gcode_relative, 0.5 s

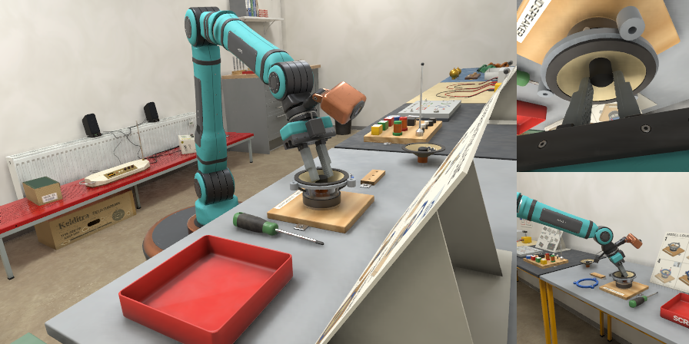R 787 -100 85, 47 -7 -88, 14 99 0, 26. Camera 1368 -647 346, -80 53 -30, 57 82 -8

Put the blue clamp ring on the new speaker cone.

G91 G1 X-5.6 Y0.7 Z15.2 A0.0 B0.0 C0.0 S40.1
